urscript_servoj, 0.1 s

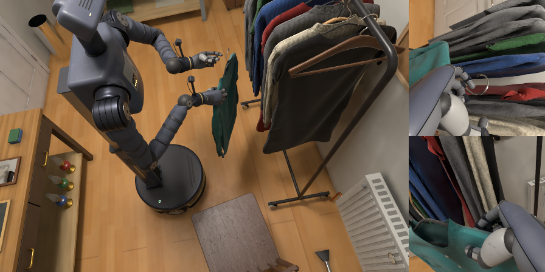R joints 0 8 -43 113 -23 -48 95, 469 62 1086, 37 73 -58, 91 -41 7, 20, tips 16 25 124, 18 60 125, 4 61 125, -12 61 121, -27 60 109. L joints 25 36 -65 132 144 94 11, 495 137 1224, 94 -34 5, -32 -80 50, 37, tips 15 -11 113, 15 -83 115, 6 -44 74, -10 -40 66, -21 -39 59. Torso joints 934. Camera 388 -767 2151, -3 48 -88, 98 -16 -12
servoj([0.0051, 0.1474, -0.7584, 1.9749, -0.4051, -0.8419, 1.6612]) # right
rq_move(201) # right
set_thumb([0.016, 0.025, 0.124]) # right
set_index([0.018, 0.060, 0.125]) # right
set_middle([0.004, 0.061, 0.125]) # right
set_ring([-0.012, 0.061, 0.121]) # right
set_little([-0.027, 0.060, 0.109]) # right
servoj([0.4340, 0.6237, -1.1321, 2.3076, 2.5075, 1.6326, 0.1938]) # left
rq_move(156) # left
set_thumb([0.015, -0.011, 0.113]) # left
set_index([0.015, -0.083, 0.115]) # left
set_middle([0.006, -0.044, 0.074]) # left
set_ring([-0.010, -0.040, 0.066]) # left
set_little([-0.021, -0.039, 0.059]) # left
set_torso([0.934])

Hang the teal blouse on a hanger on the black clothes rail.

servoj([0.0037, 0.1491, -0.7568, 1.9775, -0.4048, -0.8367, 1.6645]) # right
rq_move(240) # right
set_thumb([0.017, 0.064, 0.107]) # right
set_index([0.020, 0.036, 0.114]) # right
set_middle([0.005, 0.050, 0.120]) # right
set_ring([-0.013, 0.059, 0.120]) # right
set_little([-0.028, 0.060, 0.109]) # right
servoj([0.4151, 0.6537, -1.1580, 2.3419, 2.4818, 1.6493, 0.2141]) # left
rq_move(155) # left
